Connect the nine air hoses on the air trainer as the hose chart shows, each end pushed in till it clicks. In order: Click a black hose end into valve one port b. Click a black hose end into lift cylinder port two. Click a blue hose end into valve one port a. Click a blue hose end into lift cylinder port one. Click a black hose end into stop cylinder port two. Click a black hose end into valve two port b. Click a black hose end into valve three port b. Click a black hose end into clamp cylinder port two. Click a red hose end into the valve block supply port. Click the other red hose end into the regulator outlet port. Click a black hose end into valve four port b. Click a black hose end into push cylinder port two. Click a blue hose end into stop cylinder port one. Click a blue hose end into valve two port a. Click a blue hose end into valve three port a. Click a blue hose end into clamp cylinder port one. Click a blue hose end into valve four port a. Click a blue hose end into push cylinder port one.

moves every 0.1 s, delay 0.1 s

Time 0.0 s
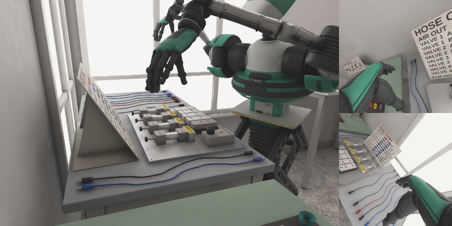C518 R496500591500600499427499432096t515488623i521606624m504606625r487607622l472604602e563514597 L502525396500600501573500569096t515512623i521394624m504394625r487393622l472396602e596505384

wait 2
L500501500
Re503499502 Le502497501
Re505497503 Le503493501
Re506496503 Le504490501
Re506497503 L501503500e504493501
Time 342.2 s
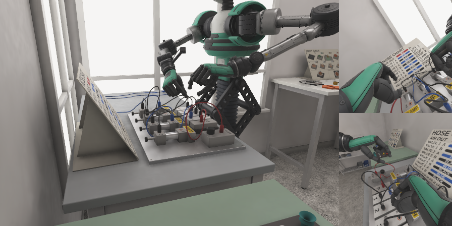C518 R517560488560577477463501407000t513539623i517548624m506544571r490540563l479539557e498515605 L524541452440580499578559519014t515474624i515432625m506456574r490460566l479461559e644482478

R499513497t502499500i501500500m500500497r500500497l500500498
R500508499m500500497r500500497l500501498
Rr500501498
R500501500r500501499l500501500
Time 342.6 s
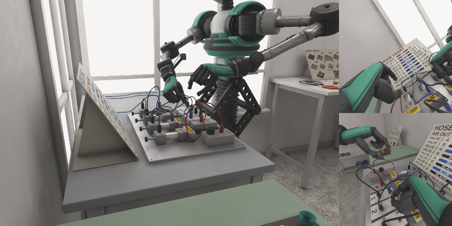C518 R517565487560577476463500407000t514537623i518549625m506544568r490540560l479540554e500517604 L524541452440580499578559519014t515474624i515432625m506456574r490460566l479461559e644482478

Rr500501500
Rt501507498i501493497m500500501r499500501
Rt501502500i500498500m500500499r499501499l500500499
Rr500500499
Rm500500499r500501500l501500500
Rm500500501r500500501l500500501
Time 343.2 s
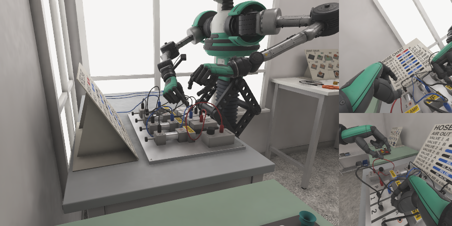C518 R517565487560577476462500407000t513538623i518549625m506544567r490542560l479540554e500517604 L524541452440580499578559519014t515474624i515432625m506456574r490460566l479461559e644482478

hold
Rl500500501
R499499501500505499500t501498500i500503501m500500502r500499502l501500501
R498498503502510499500t501493500i499512501m500500505r500498503l500500502
R494497507505517499500t501489501i498517501m500500506r500499505l500500503
R489495510507522498500t501491501i497515500r500500504l500500502
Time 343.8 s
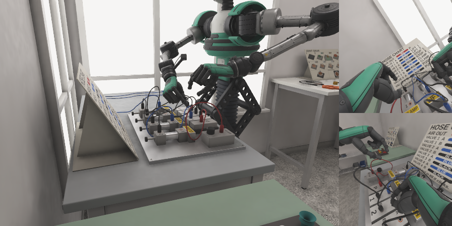C518 R516565487558577472454503411001t514534623i518555626m506544571r490540562l478540556e497515607 L524541452440580499578559519014t515474624i515432625m506456574r490460566l479461559e644482478

R480492515510525497500r500500502l500500502
R473490520513526497500r500500501
R465489524515524498500
R460490528517521499500l501499501
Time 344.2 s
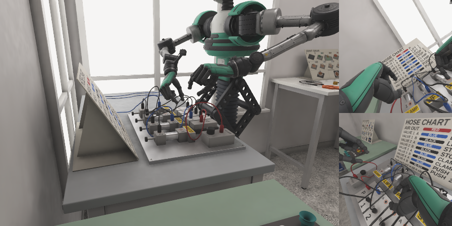C518 R506562494548580465426516435013t515527624i515567626m506544574r490540566l478540558e493510612 L524541452440580499578559519014t515474624i515432625m506456574r490460566l479461559e644482478

R457490529518516499500
R457491529519512500500
R456492530519508501500
R456492530518506502500
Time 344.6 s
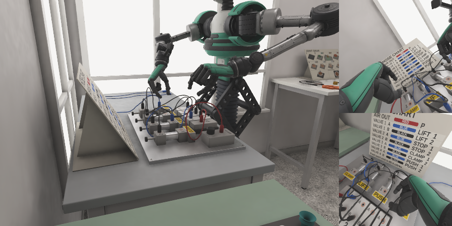C518 R488558506542588476414529458014t515526624i515567626m506544574r490540566l479539559e489501614 L524541452440580499578559519014t515474624i515432625m506456574r490460566l479461559e644482478

R456493530518503503500
R457495529517501504500
R457496529517499505500
R457498529517498506500
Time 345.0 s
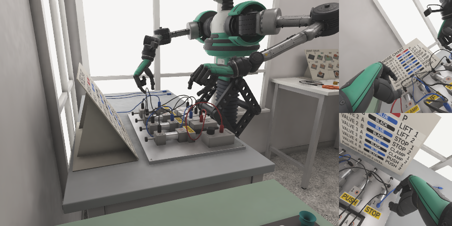C518 R470556520537593496411534470014t515526624i515567626m506544574r490540566l479539559e488494613 L524541452440580499578559519014t515474624i515432625m506456574r490460566l479461559e644482478

R457498529517497507500
R458499529516496508500
R458500529516494509500
R458502530515493510500
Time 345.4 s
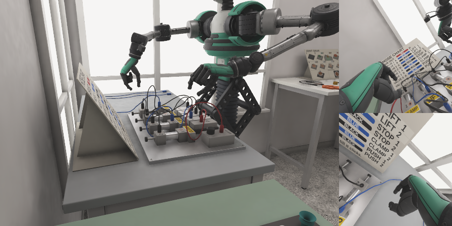C518 R452555533527594520409532473014t515526624i515567626m506544574r490540566l479539559e489490610 L524541452440580499578559519014t515474624i515432625m506456574r490460566l479461559e644482478

R459503530515492511500
R459505530514492512500
R459506529514491513500
R459509529514491514500
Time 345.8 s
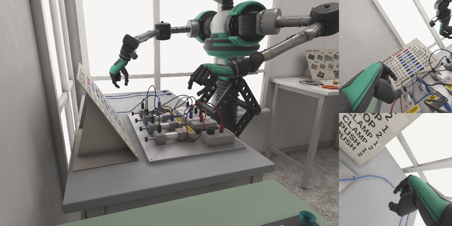C518 R434557546510591541408524469014t515526624i515567626m506544574r490540566l479539559e489489608 L524541452440580499578559519014t515474624i515432625m506456574r490460566l479461559e644482478

R461512529514490515500
R462515530513489516500
R463519530512488517500
R465524528511488517500
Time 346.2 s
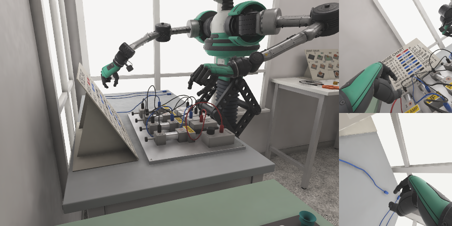C518 R416561559484580558410512459014t515526624i515567626m506544574r490540566l479539559e489492610 L524541452440580499578559519014t515474624i515432625m506456574r490460566l479461559e644482478

R473528522510489516500
R481530516508490514500
R490525508505493509500
R497517503
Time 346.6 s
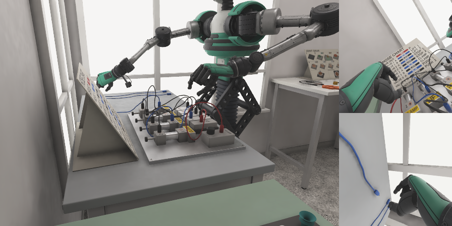C518 R405572568460565564415501447014t515526624i515567626m506544574r490540566l479539559e490500610 L524541452440580499578559519014t515474624i515432625m506456574r490460566l479461559e644482478

R500510500
hold
R500502500
hold
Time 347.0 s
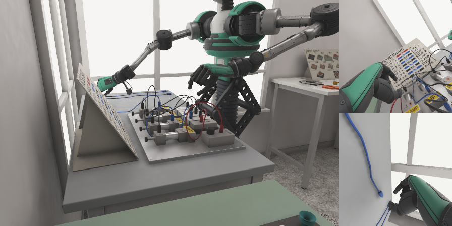C518 R404575569458564564416499446014t515526624i515567626m506544574r490540566l479539559e491502609 L524541452440580499578559519014t515474624i515432625m506456574r490460566l479461559e644482478

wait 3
R501505500500498500500
R502510500500495500500
R502516501500494500500
R501519501500493500500
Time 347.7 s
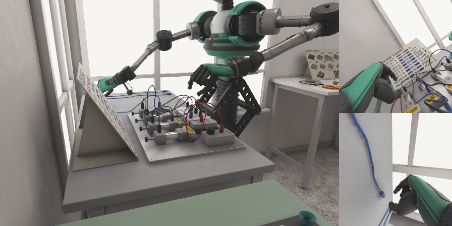C518 R404578568455564562419499442014t515526624i515567626m506544574r490540566l479539559e491503610 L524541452440580499578559519014t515474624i515432625m506456574r490460566l479461559e644482478

R501520501
R501517501500498500500
R501513500
R500509499
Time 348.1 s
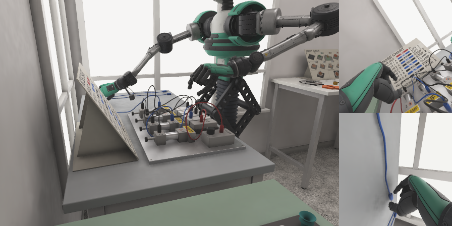C518 R405586569452564560422500438014t515526624i515567626m506544574r490540566l479539559e493508609 L524541452440580499578559519014t515474624i515432625m506456574r490460566l479461559e644482478

R500505499
hold
R501504500499499500500
Rt502500500
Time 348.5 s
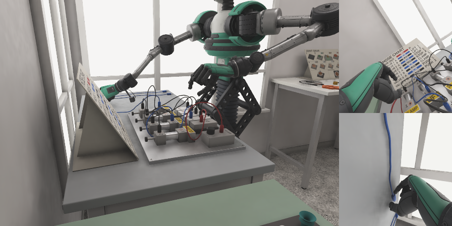C518 R405587569452564560422499438014t514526624i515567626m506544574r490540566l479539559e494508608 L524541452440580499578559519014t515474624i515432625m506456574r490460566l479461559e644482478

hold
Rt503503500i501496500
R500505500t502505500i501494500
R500506500i501493500
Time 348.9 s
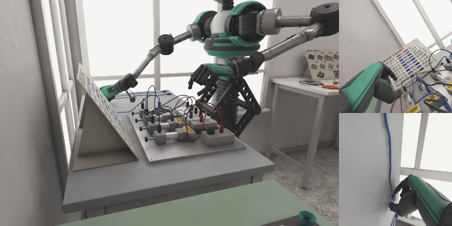C518 R404587568451564559422498437012t513527624i515566626m506544574r490540566l479539559e494508608 L524541452440580499578559519014t515474624i515432625m506456574r490460566l479461559e644482478

Rt502505500i501492499
Rt501504500i501491499
Rt501505500i501491499
Rt501505500i501490499
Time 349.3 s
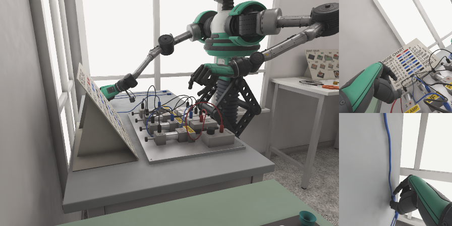C518 R404587568450564559422498437006t514532624i515563627m506544574r490540566l479539559e494509608 L524541452440580499578559519014t515474624i515432625m506456574r490460566l479461559e644482478

Rt501505500i501489499
Rt501505500i502488498
Rt501501500i501491498
Rt502506498i502486496m500500499r500500499
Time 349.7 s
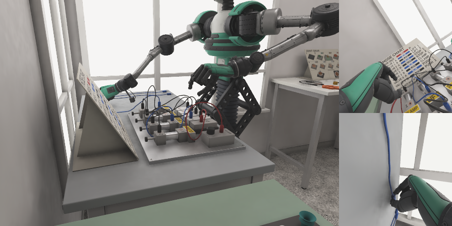C518 R404586568450564559422497437002t514535625i515561628m506544574r490540566l479539559e494509608 L524541452440580499578559519014t515474624i515432625m506456574r490460566l479461559e644482478

Rt502511496i503482494m500500497r500500497l500500497
Rt503513495i504479492
Rt502512496m500500497r500500497
Ri504478493m500500497r500500497l501501498
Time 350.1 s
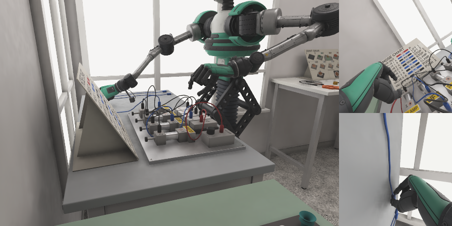C518 R404586568450564559422497437000t515537624i515560627m506544571r490540563l479539556e494509608 L524541452440580499578559519014t515474624i515432625m506456574r490460566l479461559e644482478

R503506502t502514495i504476492m500500497l501501498
R505500500t502516495i505475491m500500497r500500497l501501498
R507492498m500500497r500500497l500500498e492490511
R513479495499498496500t502517494m500500497l500500498e485477522
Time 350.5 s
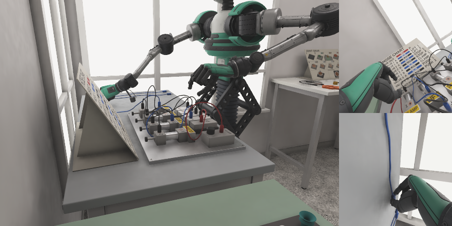C518 R406586568451564559422498437001t514535625i515558627m506544567r490540560l479541554e492507610 L524541452440580499578559519014t515474624i515432625m506456574r490460566l479461559e644482478

R520467492497494494500t502517494i504480492m500500497r500501497l500500498
R529460490494491491500t502519493i504479492m500500497l500501498
R537460489493489487500
R540462488492489485500
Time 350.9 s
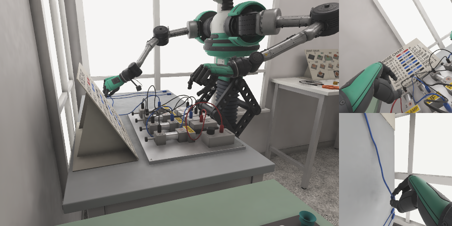C518 R417572563453574548430502428001t513535624i518557627m506544564r490541557l478541551e485491625 L524541452440580499578559519014t515474624i515432625m506456574r490460566l479461559e644482478

R541466486492489484500t504519494m500501499r499502499
R542469484492490483500
R544470482492491483500t506518494
R544473481493493482500
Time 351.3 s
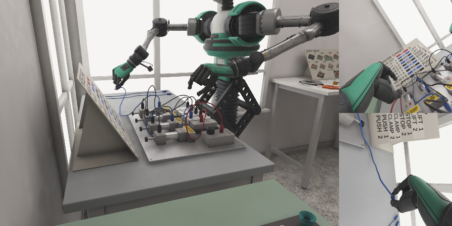C518 R435559556465588532443507418001t513535625i519557627m506545563r490542556l478541551e484481636 L524541452440580499578559519014t515474624i515432625m506456574r490460566l479461559e644482478

R544475480493493482500
R544477478492494482500
R544479477491495482500t506519493
R544482475492496481500
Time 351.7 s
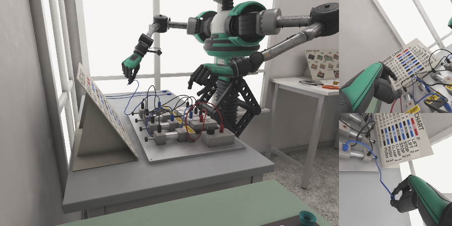C518 R454550546485597519452510413001t514535625i519557627m506545563r490542556l478541551e484477639 L524541452440580499578559519014t515474624i515432625m506456574r490460566l479461559e644482478

R545484474492496481500
R544486472491497482500
R543488471491498483500
R543490470491498483500t506519493
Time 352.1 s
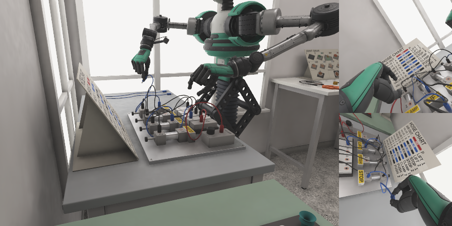C518 R473544534509599507459510409001t514535625i519558627m506545563r490542556l478541551e484479636 L524541452440580499578559519014t515474624i515432625m506456574r490460566l479461559e644482478

R543493469491498483500t506516494i500481493
R541495467491499483500t506515495i500483494
R540498466491499484500t504513496i500484495
R539501465491500485500t501512496i502487496
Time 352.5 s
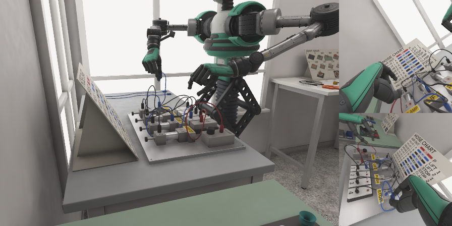C518 R491542520532595495463508407001t519535625i516558627m506545563r490542556l478541551e484485629 L524541452440580499578559519014t515474624i515432625m506456574r490460566l479461559e644482478

R539505464491501486500t499511497
R536509462491501487500t498513496i502486495
R534513461491501487500t498515495i503484494
R530519460491501488500t499517494i503483494
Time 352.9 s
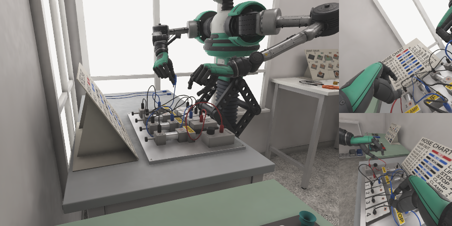C518 R507545504550585484464504407002t518535625i516558627m507545563r490542556l478541551e487495618 L524541452440580499578559519014t515474624i515432625m506456574r490460566l479461559e644482478

R526525462492501490500t500519493i504481493
R520530467494501493500t500521492i503479492
R513533473496501495500t500520493
R507530482t501519493
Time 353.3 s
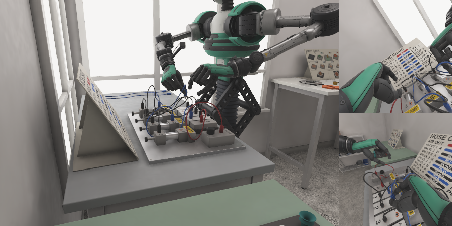C518 R516556490560577477463501407001t516535624i515558627m507545563r490542556l478541551e494507607 L524541452440580499578559519014t515474624i515432625m506456574r490460566l479461559e644482478

R503524490
R500518496499501501500e508514496
R499513498t500514496i503484495e507514499
R499508500t500509497i502488496
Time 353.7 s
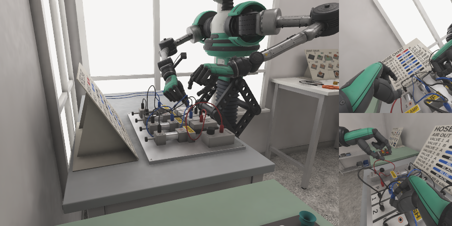C518 R517565487560577476463500407001t516535625i516558627m507545563r490542556l478541551e498514604 L524541452440580499578559519014t515474624i515432625m506456574r490460566l479461559e644482478

R499503500t500510497
Rm500500501
R500501500t500510497i502487496
hold
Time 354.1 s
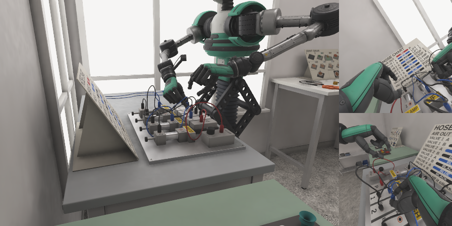C518 R517566487559577476463500407002t516534625i516558627m507545563r490542556l478541551e498514604 L524541452440580499578559519014t515474624i515432625m506456574r490460566l479461559e644482478

hold
hold
R500501500500500501500
R501503499499500502500
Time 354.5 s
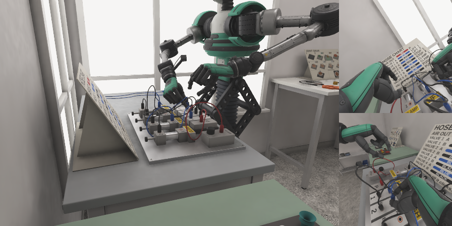C518 R517566487559577476463500407002t515534625i516558627m507545563r490542556l478541551e498514604 L524541452440580499578559519014t515474624i515432625m506456574r490460566l479461559e644482478

R501505499499500502500
R500505500
R500503500
R500501500
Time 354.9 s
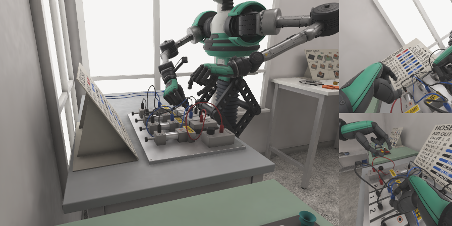C518 R517568486558578475463498407002t515534625i516558627m507545563r490542556l478541551e499515603 L524541452440580499578559519014t515474624i515432625m506456574r490460566l479461559e644482478

hold
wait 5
R499500500
R499502500
R500504500
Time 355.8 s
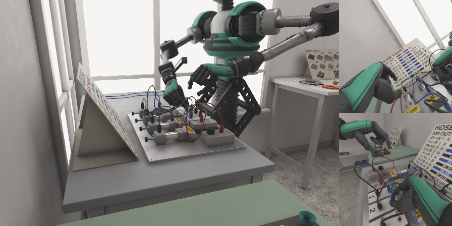C518 R517568486558578475463498407002t515534625i516558627m507545563r490542556l478541551e499515603 L524541452440580499578559519014t515474624i515432625m506456574r490460566l479461559e644482478

hold
R500502500
R500502500
hold
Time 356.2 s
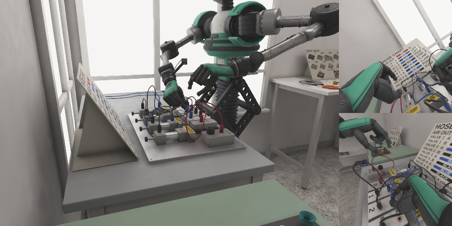C518 R517570486558578475462498407002t516534625i516558627m507545563r490542556l478541551e499516603 L524541452440580499578559519014t515474624i515432625m506456574r490460566l479461559e644482478

Rt500511497i502486496
Rt501513496i503484495
R500501500t501515496i503482494
Rt501517495i503481493m500500499
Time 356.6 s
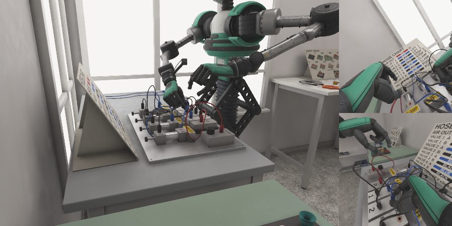C518 R517570486558578475462498407002t516534625i516557627m507545563r490542556l478541551e499516603 L524541452440580499578559519014t515474624i515432625m506456574r490460566l479461559e644482478

Rt501518494i503479492
Rt501521493i504477491
hold
hold
